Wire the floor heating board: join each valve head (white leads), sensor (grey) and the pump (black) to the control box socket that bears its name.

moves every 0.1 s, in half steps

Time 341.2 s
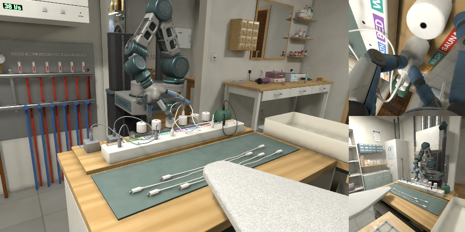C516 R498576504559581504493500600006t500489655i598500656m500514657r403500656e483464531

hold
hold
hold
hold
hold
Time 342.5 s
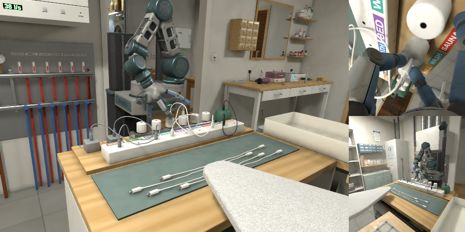C516 R498576504558581504493500600013t500486656i598500656m500517657r403500656e483463531

R500500500t500499500
Rt500498501i510500495m500501500r490500495
Rt500497502i517500490m500501501r485500491
Rt500497502i518500489m500502501r482500489
R500498500i514500490r486500490
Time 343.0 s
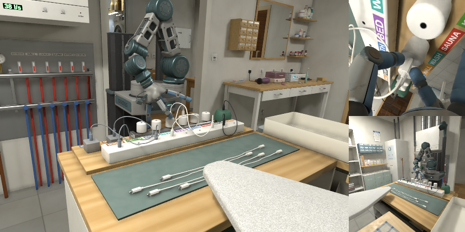C516 R498576504558581504493500600018t500482657i614500646m500519657r386500647e483463531

R500468500t500498500i511500491r488500491
R500430500t500499500r492500493
R503404501499498498500i505500496
R506392498496496498500
R514390496493488500500r499500499e557492532
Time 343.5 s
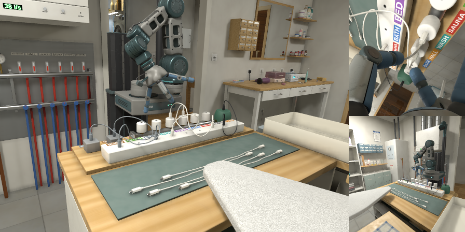C516 R499554503558582503491503600020t500481657i624500638m500519657r377500639e496459539

R523394495487478502500r499500499e546498522
R539412493478464503500
R554436488469450504500
R568464486463438505500
R574486485460434505500
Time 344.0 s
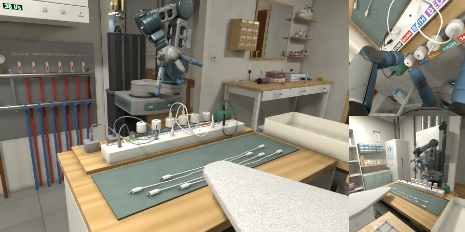C516 R512537501550587504451524584020t500481657i624500638m500519657r376500638e507459548

R574502482460432505500
R572512481461432507500
R573518483462432508500
R574524485465432509500
R573528483465432509500
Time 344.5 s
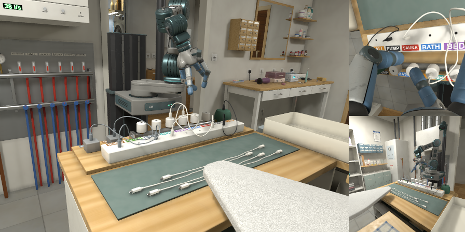C516 R531542496540591504412538529020t500481657i624500638m500520657r376500638e505459556

R570530482468432509500
R571530484468430509500
R573532483471430510500
R573536483473430510500
R573538483473428510500
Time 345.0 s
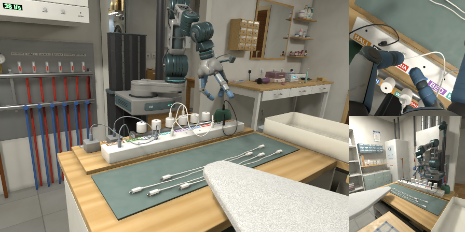C516 R549551491529596503412528462020t500481657i624500638m500520657r376500638e505459550

R571540484475428509500
R572540486478428510500
R571540484481428510500
R573542483481428510500e554524459
R571544484482426509500e558528461
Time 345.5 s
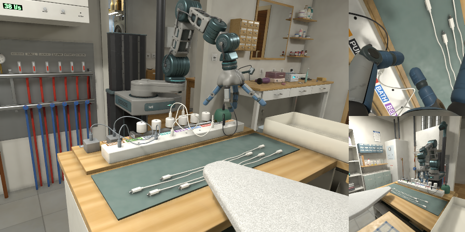C516 R567562487518598502453510412020t500481657i624500638m500520657r376500638e516463537

R572546486485426510500e563532461
R571548484488428511500
R571548484488428511500
R569550485489428509500
R567554485492428510500
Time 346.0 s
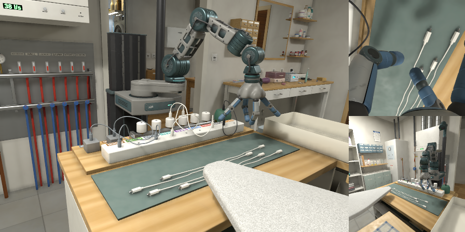C516 R585574483507600501518500402020t500481657i624500638m500520657r376500638e532473526

R564564484495432511500
R561572486497438509500
R542572491497456507500
R521566496497478502500
R509542499497492499500
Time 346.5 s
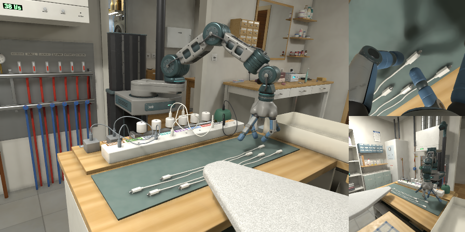C516 R595592480499600500555501416020t500481657i624500638m500520657r376500638e547488518

R502518499
hold
hold
hold
R507512493500498500500
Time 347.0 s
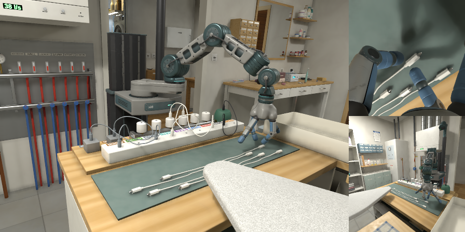C516 R596593480500600500555500417020t500481657i624500638m500520657r376500638e547489517

R512524485
R508530487
R502524496
R500514500
hold
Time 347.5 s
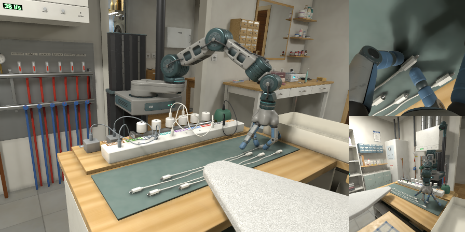C516 R597598478500600500556500417020t500481657i624500638m500519657r376500638e550494515

hold
Rt500505500m500495500
hold
Rt500505500m500495500
Rt500504498m500496498r501500501
Rt500504498i497500503m500495498r503500503
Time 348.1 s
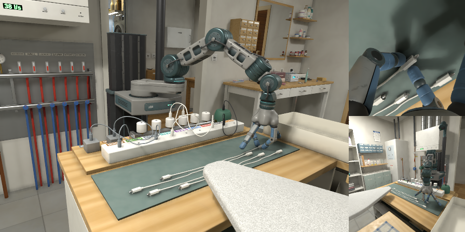C516 R597598478500600500556500417011t500485658i624500638m500514657r376500638e550494515

Ri495500504r505500504
Ri495500504r505500504
Ri496500504r504500504
Ri493500505r506500505
hold
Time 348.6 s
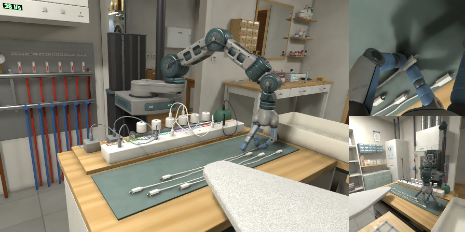C516 R597599478500600500556500417009t500486657i617500644m500513657r383500644e550494515

R500498500i497500502r502500501
R500494500i498500502r499500499
R500482500r500500499
R500470500i498500501r503500502
R496450501i502500498
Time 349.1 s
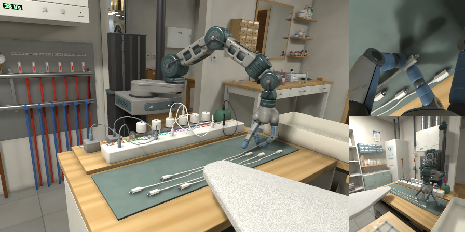C516 R597595478500600499556500417009t500486657i612500648m500513657r386500646e549492515

R491426501501498502500
R473412506503494505500i499500500
R445414510506488508500
R421428514511482512500
R406442517513480516500e456456520
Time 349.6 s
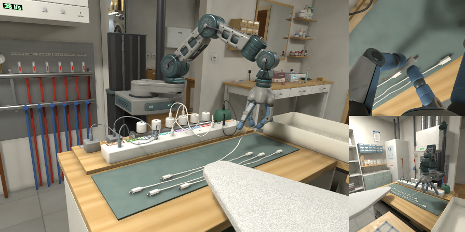C516 R587575480495600503562505422009t500486657i611500648m500513657r388500648e540479519

R400454519513478516500
R396460521513478516500
R393466520514478517500
R391474520517478518500
R392490521517478518500
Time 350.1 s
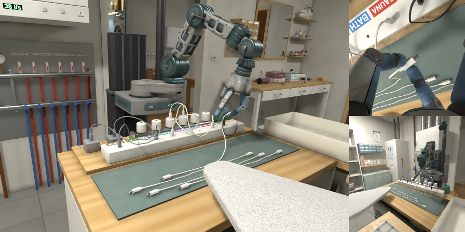C516 R559565485481598512575522438009t500486657i611500648m500513657r388500648e527468524

R395514519515478516500
R416544515513482513500
R449572510508490509500
R477578505
R492564503501498502500
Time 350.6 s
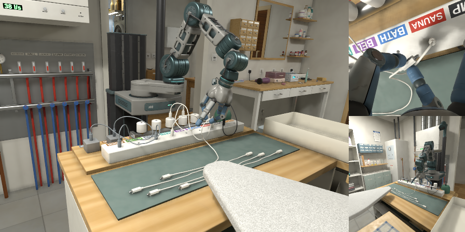C516 R541577489471594518580534450009t500486657i611500648m500513657r388500648e526469520

R497546499
R500534500
R502524499
R498516501
R496510501503502498500
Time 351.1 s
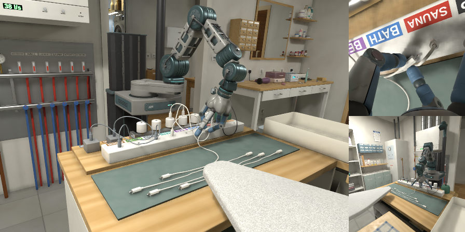C516 R541586489471594518580534450008t500486657i611500648m500513657r388500648e529472516

R496508501512504492500
R494510499521508488500
R492510498529512483500
R493512497536516478500
R492512496541518475500
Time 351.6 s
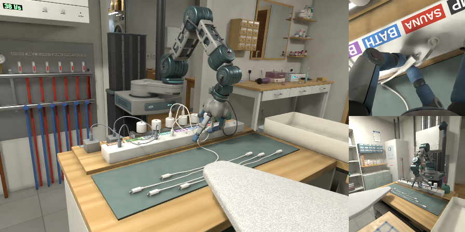C516 R541586489485591538580534450009t500485657i611500648m500513656r388500648e523475505

R492508496541516475500
R493508497537514476500
R494508499527512482500
hold
R499500503
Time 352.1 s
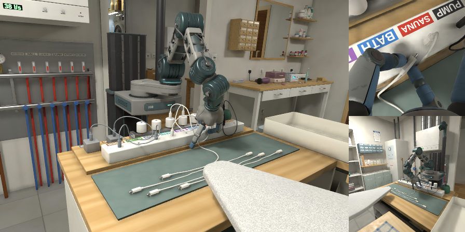C516 R540587488503579561580535451010t500486656i611500648m500514657r388500648e514483488

R503488501
R502484499
R501488497
hold
hold
